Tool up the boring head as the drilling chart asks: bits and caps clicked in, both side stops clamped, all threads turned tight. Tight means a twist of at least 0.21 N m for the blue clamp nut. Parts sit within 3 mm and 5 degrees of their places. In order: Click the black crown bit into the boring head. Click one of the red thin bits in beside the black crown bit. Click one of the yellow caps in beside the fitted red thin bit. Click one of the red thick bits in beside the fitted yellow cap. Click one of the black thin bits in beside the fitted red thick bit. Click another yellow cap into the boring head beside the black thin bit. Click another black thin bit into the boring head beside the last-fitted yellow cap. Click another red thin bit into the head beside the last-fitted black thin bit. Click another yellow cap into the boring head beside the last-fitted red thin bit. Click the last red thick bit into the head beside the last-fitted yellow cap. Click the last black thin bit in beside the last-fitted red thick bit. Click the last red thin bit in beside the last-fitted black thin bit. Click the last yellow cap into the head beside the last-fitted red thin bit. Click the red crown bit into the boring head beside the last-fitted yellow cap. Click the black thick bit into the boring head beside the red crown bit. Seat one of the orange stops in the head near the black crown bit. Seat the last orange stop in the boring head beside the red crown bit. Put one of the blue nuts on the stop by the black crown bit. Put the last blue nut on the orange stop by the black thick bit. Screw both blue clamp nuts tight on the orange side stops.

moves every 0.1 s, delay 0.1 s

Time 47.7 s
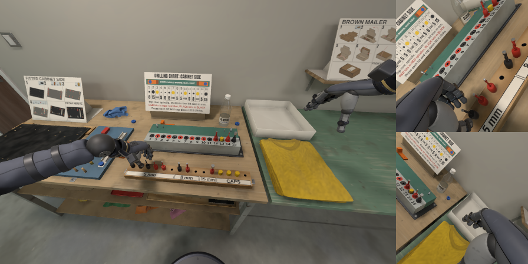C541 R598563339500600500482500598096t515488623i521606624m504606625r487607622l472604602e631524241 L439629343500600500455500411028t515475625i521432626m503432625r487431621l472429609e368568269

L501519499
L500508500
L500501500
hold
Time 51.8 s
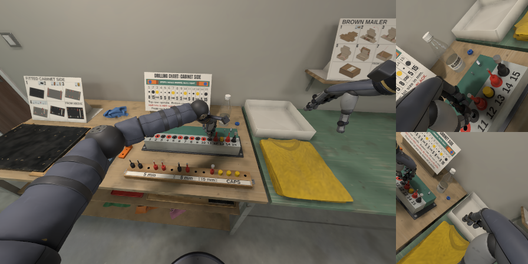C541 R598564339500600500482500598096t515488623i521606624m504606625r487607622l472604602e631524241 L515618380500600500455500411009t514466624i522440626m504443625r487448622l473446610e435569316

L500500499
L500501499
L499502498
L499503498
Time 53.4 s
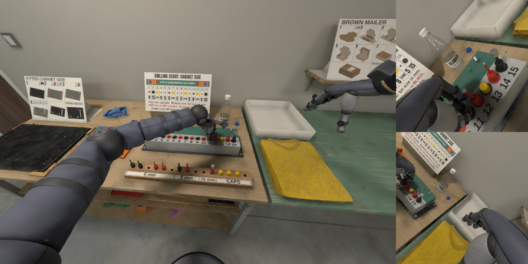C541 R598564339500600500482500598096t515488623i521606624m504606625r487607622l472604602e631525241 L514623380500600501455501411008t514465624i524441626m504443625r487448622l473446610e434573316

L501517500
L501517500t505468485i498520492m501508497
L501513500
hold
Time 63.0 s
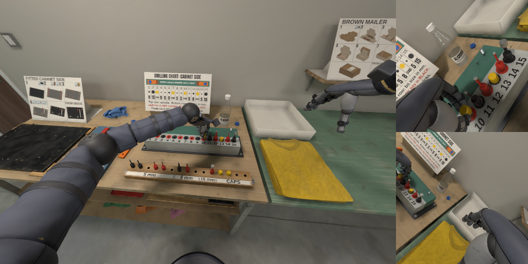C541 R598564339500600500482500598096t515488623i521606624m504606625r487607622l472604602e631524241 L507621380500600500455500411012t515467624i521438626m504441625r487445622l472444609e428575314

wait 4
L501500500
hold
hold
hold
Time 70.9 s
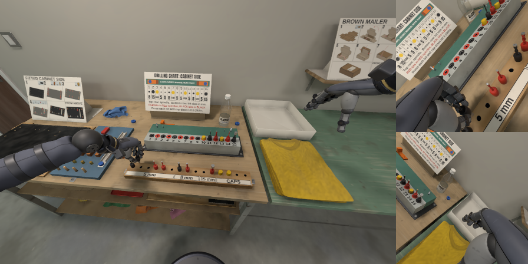C541 R598563339500600500482500598096t515488623i521606624m504606625r487607622l472604602e631524241 L431621344500600500455500411010t515467624i521440626m503443625r487447622l472445609e366568263

L544491524t502480493i499514495m501506498e523505544
L546496526t502479492m501506497
L547498526
L547498524t502480493i499515494
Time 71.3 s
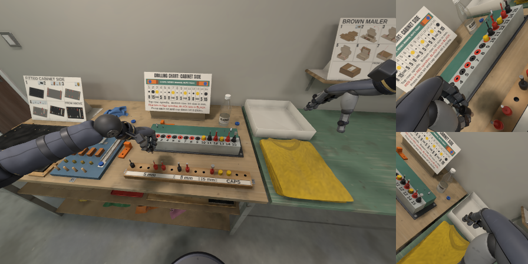C541 R598563339500600500482500598096t515488623i521606624m504606625r487607622l472604602e631524241 L448615353500600500455500411010t515467624i521440626m504443625r487447622l472445609e375569280

L546498524
L546497525
L546498525e540499533
L546498525
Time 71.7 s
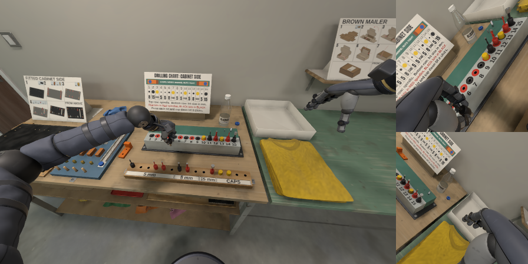C541 R598563339500600500482500598096t515488623i521606624m504606625r487607622l472604602e631524241 L468614364500600500455500411010t514467624i521440626m504443625r487447622l472445609e391572297

L546498525
L546498524
L544498523
L539500521
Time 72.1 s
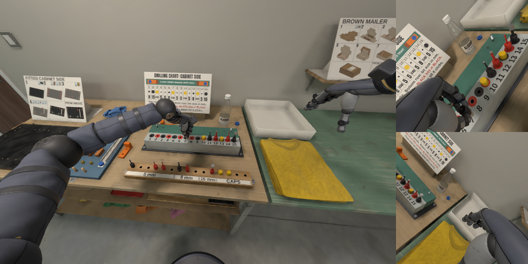C541 R598563339500600500482500598096t515488623i521606624m504606625r487607622l472604602e631524241 L488614375500600499455499411010t514467624i521440626m504443625r487447622l472445609e409571309

L524507514
L509514506
L500512501e500503499
hold
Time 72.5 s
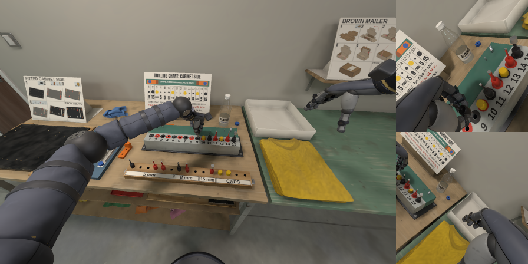C541 R598563339500600500482500598096t515488623i521606624m504606625r487607622l472604602e631524241 L499617381500600500455500411010t514467624i521440626m504443625r487447622l472445609e422573313

hold
hold
L500501499
L499503498
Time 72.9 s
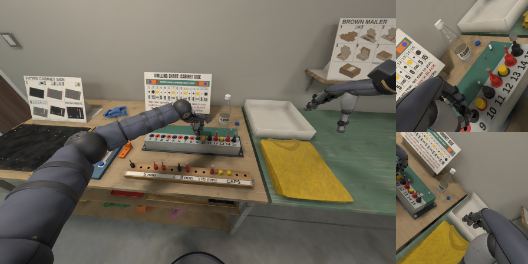C541 R598564339500600500482500598096t515488623i521606624m504606625r487607622l472604602e631524241 L499618381500600500455500411010t514467624i521440626m504443625r487447622l472445609e422573313

L499504498
L500504499
L500505500
L500505500
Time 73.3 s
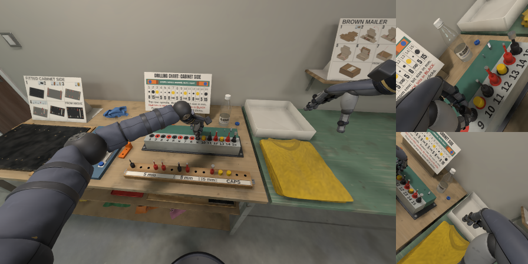C541 R598564339500600500482500598096t515488623i521606624m504606625r487607622l472604602e631524241 L499620381500600500455500411010t514467624i521440626m504443625r487447622l472445609e421574313

L500503500
hold
hold
L500507500t503474489i499519492m501508496
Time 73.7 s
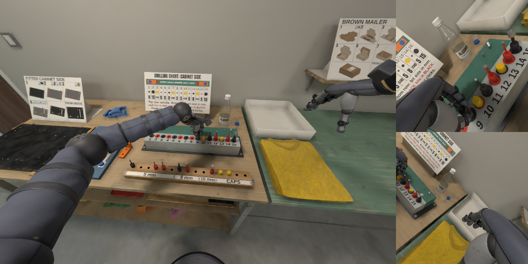C541 R598563339500600500482500598096t515488623i521606624m504606625r487607622l472604602e631524241 L499621381500600500455500411010t514467624i521440626m504443625r487447622l472445609e421574313

L500513500t503472488i499520491m501509496
L499516499
L500516500t504472488
L500517500
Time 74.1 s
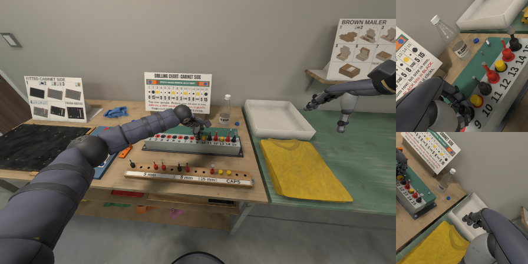C541 R598563339500600500482500598096t515488623i521606624m504606625r487607622l472604602e631524241 L499623381500600501455501411009t513467624i522442625m505443625r487447622l472445609e422576313

L500517500
L500513500t506469487i498516494m500508497
hold
L500509500
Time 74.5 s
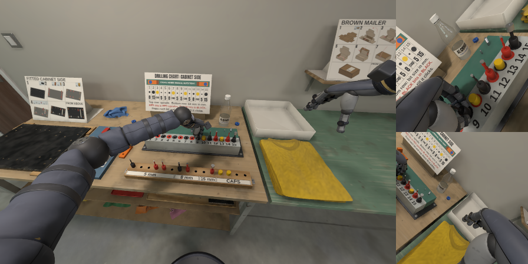C541 R598563339500600500482500598096t515488623i521606624m504606625r487607622l472604602e631525242 L499625382501600501455502411009t513467624i522442625m504443625r487447622l472445609e422577313

L500505500
L500502500
L500500501
hold
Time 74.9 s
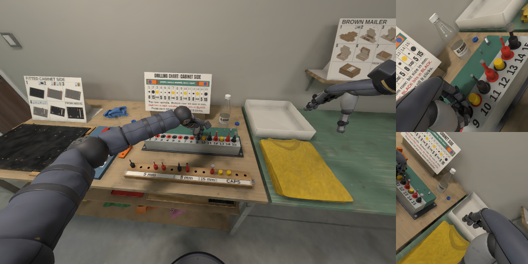C541 R598563339500600500482500598096t515488623i521606624m504606625r487607622l472604602e631524241 L499624381500600500455500411009t513466624i522442625m504442625r487447622l472445609e421577312

L501500500
hold
hold
Lt504477491i498513495m500507497
Lt501492498i499505499m500503499
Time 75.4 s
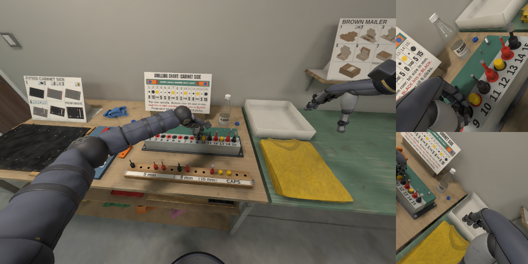C541 R598563339500600500482500598096t515488623i521606624m504606625r487607622l472604602e631524241 L499624381500600500455500411010t513467624i522441626m503442626r487447622l472445609e422576312

Lt500501500i500499500m500499500r500499500l500499500
Lt500502500i501498500m501498500r500497500l500497500
Lt501502500i500497500m500496500r500496500l500496500
Lt501503500i500496500m500496500r500495500l500495500
Lt502507500i499492500m500491500r500486500l500490500
Lt502506500m500493500r500488500
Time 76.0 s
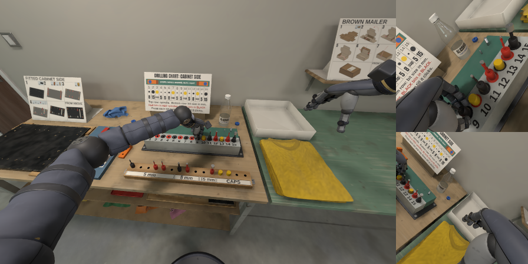C541 R598563339500600500482500598096t515488623i521606624m504606625r487607622l472604602e631524241 L499625381500600500455500411017t513470624i522438626m504438626r487443622l472441609e422576312

Lt501503500m500496500l500491500
hold
hold
hold
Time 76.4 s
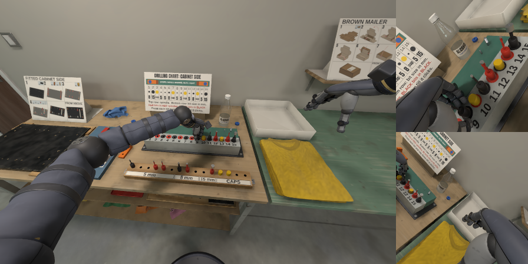C541 R598564339500600500482500598096t515488623i521606624m504606625r487607622l472604602e631524241 L499625381500600500455500411029t514475624i521431626m504432626r487431622l472430609e422576312

L499497500
L499486500
L499472500
L495461495e492479502
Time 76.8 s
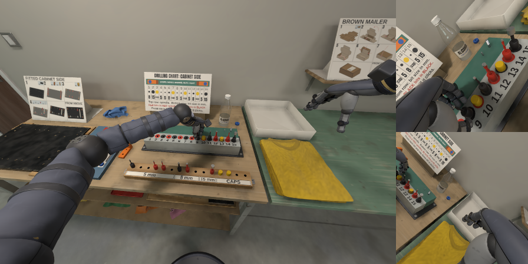C541 R598564339500600500482500598096t515488623i521606624m504606625r487607622l472604602e631524241 L499621381500600500455500411028t514475624i521431626m504432626r487431622l472429609e421575312

L489459489e484478499
L477475478e470487492
L467494468
L461506463
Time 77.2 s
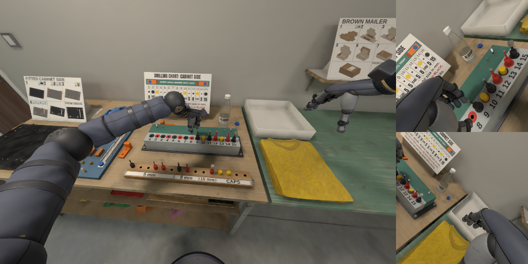C541 R598563339500600500482500598096t515488623i521606624m504606625r487607622l472604602e631524241 L492607374500600501455501411028t514475624i521431626m504432626r487431622l472429609e414568312

L461509462
L461510462
L461510462
L461510462
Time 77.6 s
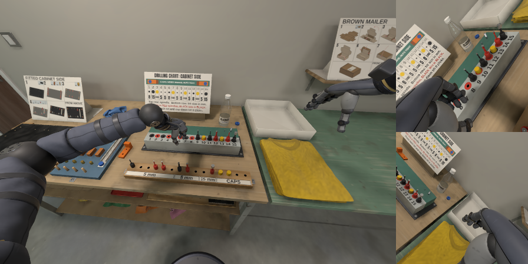C541 R598563339500600500482500598096t515488623i521606624m504606625r487607622l472604602e631524241 L476611358500600501455501411028t514475624i521431626m504432626r487431622l472429609e395570301

L462512463
L467521468
L475532475e477505470
L486540486
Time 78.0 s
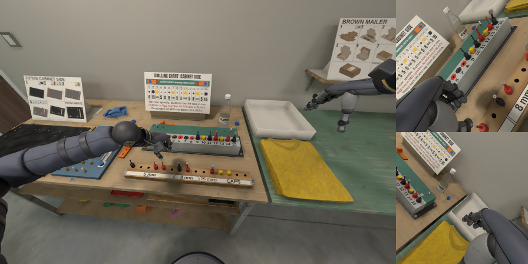C541 R598563339500600500482500598096t515488623i521606624m504606625r487607622l472604602e631524241 L461618344500600501455501411028t514475624i521431626m504432626r487431622l472429609e379572286

L495541495
L499536499
L500526500
L500514500
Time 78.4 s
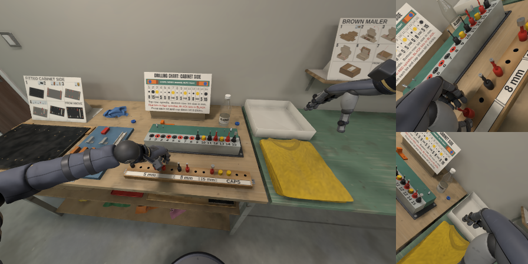C541 R598563339500600500482500598096t515488623i521606624m504606625r487607622l472604602e631524241 L458634341500600500455500411028t514475624i521431626m504432626r487431622l472429609e377577280

hold
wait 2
Lt501495500i500507499m500506499r500505500l500505500
hold
Lt500495500m500505500r500505500l500505500
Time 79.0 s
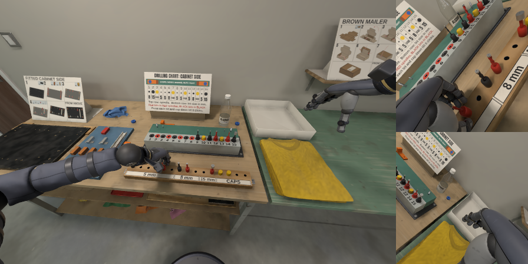C541 R598563339500600500482500598096t515488623i521606624m504606625r487607622l472604602e631524241 L458636341500600500455500411026t515474624i521433626m504433625r487432622l472430609e377579280

Lt500496500i499504500m500504500r500505500l500505500
Li500503500m500504500r500505500l500505500
Lt500499500i500504500m500505500r500505500l500505500
Lt500501500i500499500m500505500r500505500l500505500
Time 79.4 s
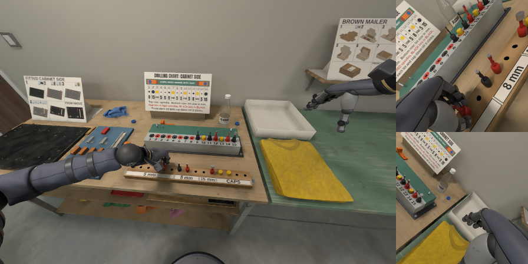C541 R598563339500600500482500598096t515488623i521606624m504606625r487607622l472604602e631524241 L458636341500600500455500411015t515470624i521439625m504440625r487439622l472437609e377579280

Lm500505500r500505500l500505500
Lt500499500i500501500m501500500r501504500l500504500
Lt501491498i500505499m500500499
Lt501487497i500507499m500501499
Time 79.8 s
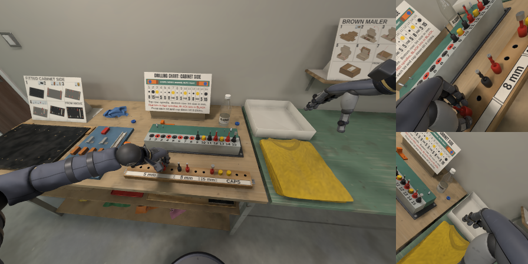C541 R598563339500600500482500598096t515488623i521606624m504606625r487607622l472604602e631524241 L458636341500600500455500411014t515471625i521439625m504444626r487445622l472443609e377579280

Lt501487496i499506498r500501500
L500493500t501487496i499508497m500504498
L500481500t502486496i499509497
L501467501i499510497
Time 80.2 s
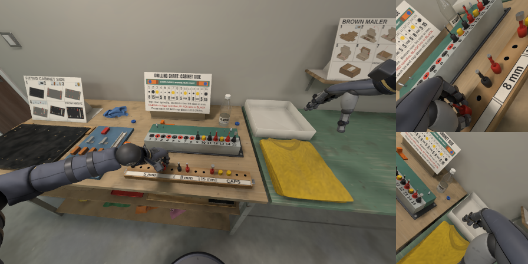C541 R598563339500600500482500598096t515488623i521606624m504606625r487607622l472604602e631524241 L458635341500600500455500411011t515467624i521439626m504443625r488446622l472444609e377579280

L501458502t501486496i499511497m501505499r500501500l501501500
L507460509t501484495i499513496m501505498e505483513
L518471522t502482494i500514495m501506498
L527483533t502479492i500514494m500506497
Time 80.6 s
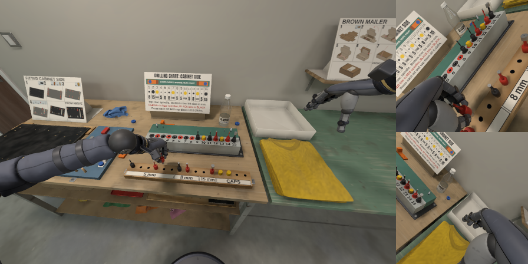C541 R598563339500600500482500598096t515488623i521606624m504606625r487607622l472604602e631524241 L460620343500600501455501411010t515467624i521439626m504443625r488447622l473445609e377572283

L531492538
L531496539
L531497539
L531497539
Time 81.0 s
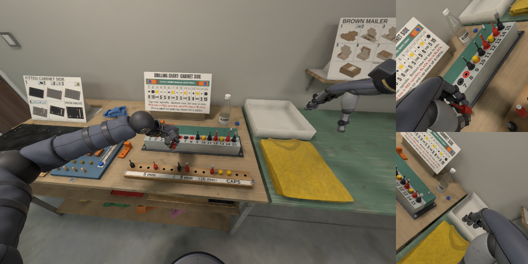C541 R598563339500600500482500598096t515488623i521606624m504606625r487607622l472604602e631524240 L472615358500600500455500411009t515466624i522439625m504444625r488448622l473445609e390572296

L532497539e540496526
L531498539e540494523
L529499536
L521504527t503481493i498516494
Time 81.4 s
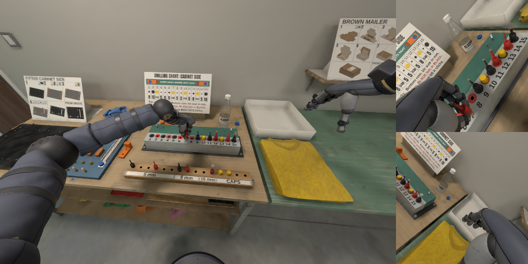C541 R598564339500600500482500598096t515488623i521606624m504606625r487607622l472604602e631524241 L487614376500600499455499411009t515465623i522439625m504444625r488448622l473445609e411571310

L510511514
L501514503
L498508500
hold
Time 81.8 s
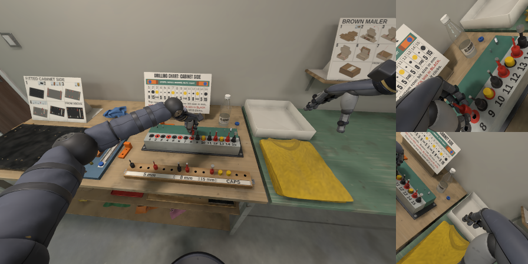C541 R598564339500600500482500598096t515488623i521606624m504606625r487607622l472604602e631524241 L491617382500600500455500411009t515466624i522439625m504444625r488448622l473445609e415573311

hold
hold
L499502499
L498503499500500499500
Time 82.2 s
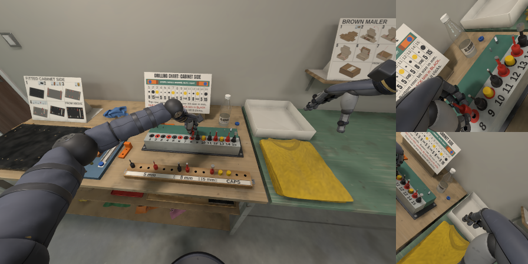C541 R598564339500600500482500598096t515488623i521606624m504606625r487607622l472604602e631524241 L491618382500600500455500411009t515466624i522439625m504444625r488448622l473445609e415573311

L498504499
L499504499
L500505500
L500505500
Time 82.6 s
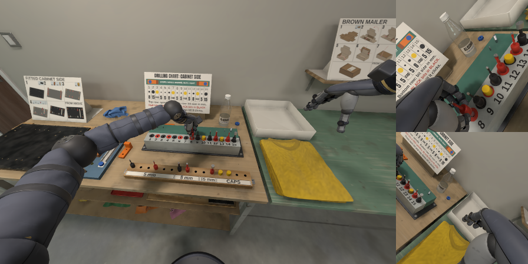C541 R598564339500600500482500598096t515488623i521606624m504606625r487607622l472604602e631524241 L490620382501600500455501411009t515466624i522439625m504444625r488448622l473445609e415574311

hold
hold
L500501500
hold
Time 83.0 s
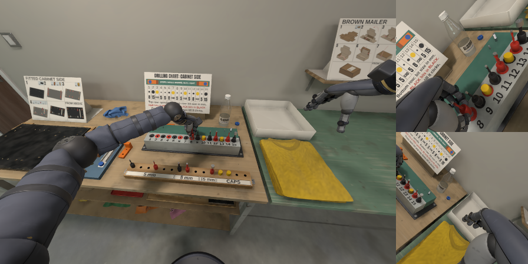C541 R598564339500600500482500598096t515488623i521606624m504606625r487607622l472604602e631524241 L490621382501600500455501411009t515466624i522439625m504444625r488448622l473445609e415575311

L500502500t503478491i498518493m501507497
L500507500t504474489i498521492m501508497
L500512500t504473488i498521491m501508496
L500516499t504472488i498522491r500501500l500501500
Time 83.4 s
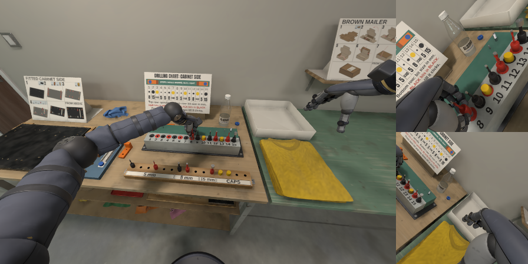C541 R598564339500600500482500598096t515488623i521606624m504606625r487607622l472604602e631524241 L490621382501600501455501411008t515465623i522439625m504445625r488448622l473445609e415575311

L500519500m501508496
L500518500
L501519500t504470487i498519493
L501517500
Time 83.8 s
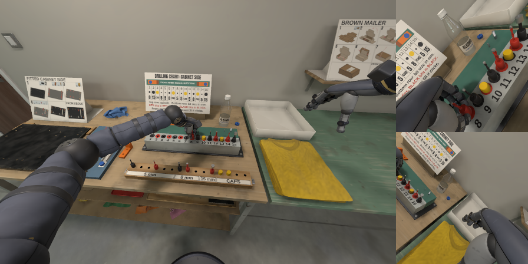C541 R598563339500600500482500598096t515488623i521606624m504606625r487607622l472604602e631525242 L490624383501600501455502411008t515466624i522440625m504445624r488448622l473446609e415577311

L501513500
L501509500
L501505500
L501503500
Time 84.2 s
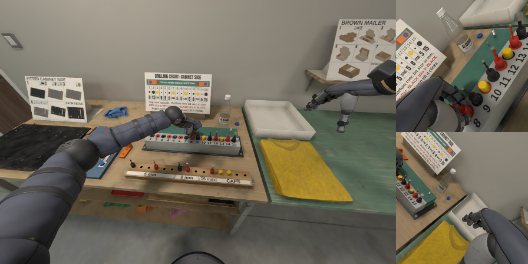C541 R598563339500600500482500598096t515488623i521606624m504606625r487607622l472604602e631525242 L490625383501600501455502411009t515466624i520439626m504445624r488448622l473446609e415577311

L501500500
hold
hold
Lt503477491i500515495m501506497
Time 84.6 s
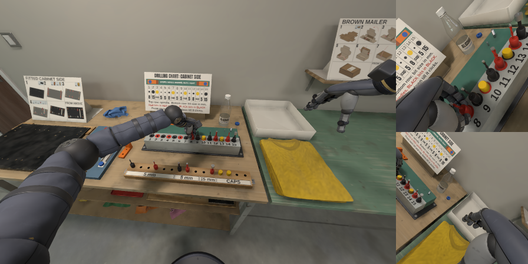C541 R598563339500600500482500598096t515488623i521606624m504606625r487607622l472604602e631524241 L490624382501600500455501411009t515466624i520439626m504444625r488448622l473446609e415577310

Lt501492498i500505499m500502499
Lt500501500i500499500m500499500r500499500l500499500
Lt500502500i499498500m500498500r500497500l500497500
Lt500503500i499497500m500496500r500496500l500496500
Lt500503500i499496500m500496500r500495500l500495500
Lt500507500i500494499m500488500r500486500l500491500
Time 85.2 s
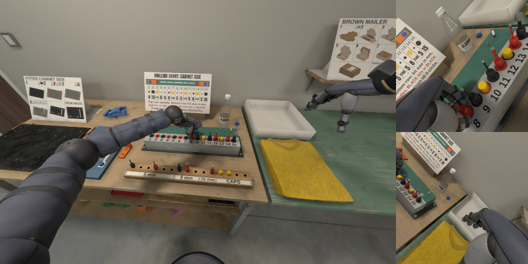C541 R598564339500600500482500598096t515488623i521606624m504606625r487607622l472604602e631524241 L490625382501600500455500411016t515469624i520436626m504441625r488445622l473443609e415577310

Li501496499m500490500l500492500
Lt500504500m500494500r500490500l500491500
Lt500501500l500493500
hold
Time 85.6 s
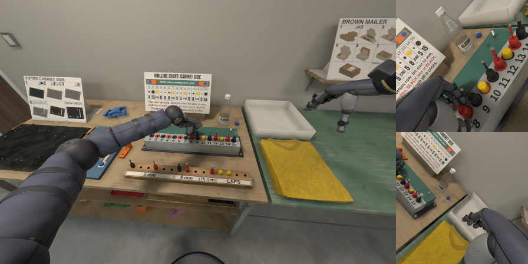C541 R598563339500600500482500598096t515488623i521606624m504606625r487607622l472604602e631524241 L491625382501600500455501411029t515475624i521431625m504431625r488432622l473433609e415577310

hold
L500497500
L500486500
L500473499t500499500e498484503
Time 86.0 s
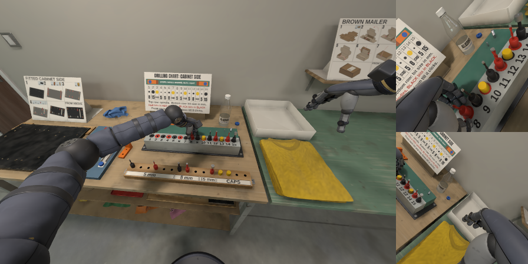C541 R598564339500600500482500598096t515488623i521606624m504606625r487607622l472604602e631524241 L491624382501600500455500411029t515475624i521431625m504432625r488431622l473429609e415577310

L503462496e498478504
L509459490
L520473478
L530492468
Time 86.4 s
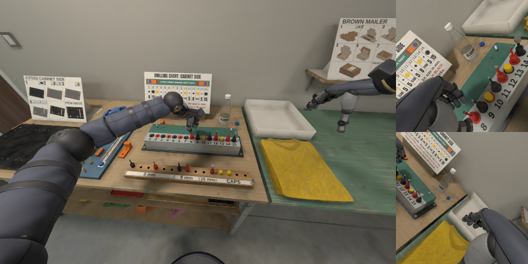C541 R598563339500600500482500598096t515488623i521606624m504606625r487607622l472604602e631524241 L493608379501600500455501411028t515475624i521431625m504432625r488431622l473429609e415569312

L535504463
L536507462
L536508462
L536508462e521502505
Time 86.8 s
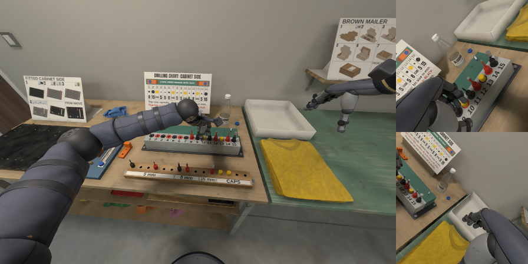C541 R598563339500600500482500598096t515488623i521606624m504606625r487607622l472604602e631524241 L508609363501600500455501411028t515475624i521431625m504432625r488431622l473429609e419570313

L535507461
L535507462500500501500
L535508462
L534510463
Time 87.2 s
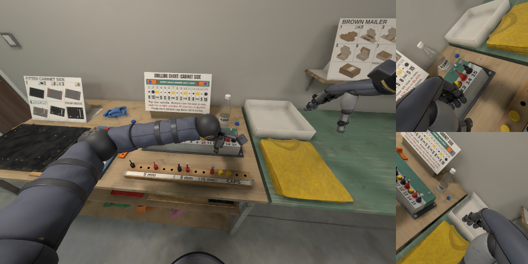C541 R598564339500600500482500598096t515488623i521606624m504606625r487607622l472604602e631524241 L523613347500600501455501411028t515475624i521431625m504432625r488431622l473429609e429572315

L528520469
L521532477
L511540488e510519496
L503540496e503518495
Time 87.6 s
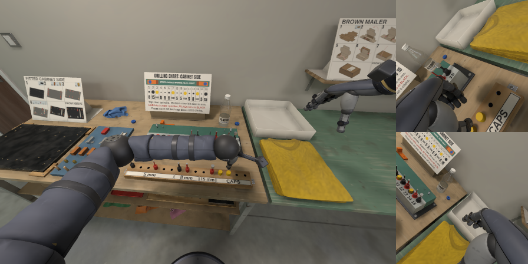C541 R598564339500600500482500598096t515488623i521606624m504606625r487607622l472604602e631524241 L534623335500600500455500411028t515475624i521431625m504432625r488431622l473429609e441577315

L500533500e500516495
L499525500e500513496
L500513500
L500504499
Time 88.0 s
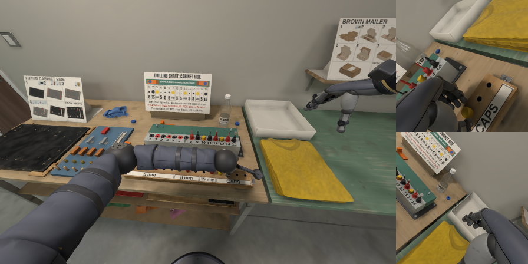C541 R598563339500600500482500598096t515488623i521606624m504606625r487607622l472604602e631524241 L534636335500600500455500411028t515475624i521431625m504432625r488431622l473429609e442584313

hold
hold
Lt500497500i500504500m500503500r500504500l500504500
Lt500496500m500504500r500505500l500505500
Lt500496500i500504500m500504500r500505500
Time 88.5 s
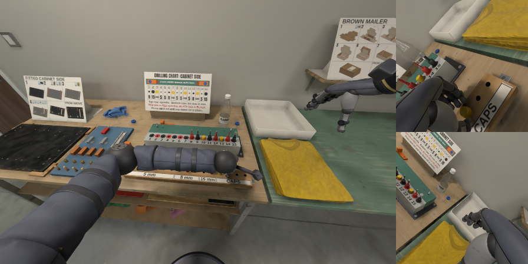C541 R598563339500600500482500598096t515488623i521606624m504606625r487607622l472604602e631524241 L534636334500600500455500411027t515474624i521432625m504432625r488432622l473430609e442584313

Lt500496500i500505500m500504500r500505500l500505500
Lt500497500m500504500r500505500l500504500
Lt500496500i500505500m500504500r500505500l500504500
Lt500501500i501500500m500504500r500505500l500504500
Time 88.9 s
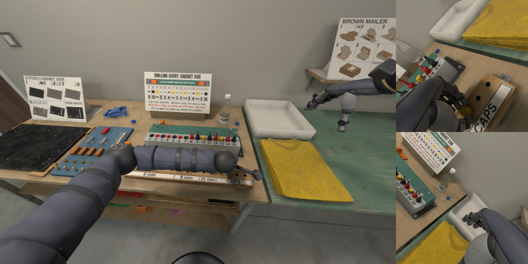C541 R598563339500600500482500598096t515488623i521606624m504606625r487607622l472604602e631524241 L534636334500600500455500411017t515470624i521438625m504438625r488439622l473437609e442584313

Lm500505500r500505500l500504500
Lt501494499i500504499m501500500r500503500l500504500
Lt501485496i499508498m501501499
L500498500t501484496
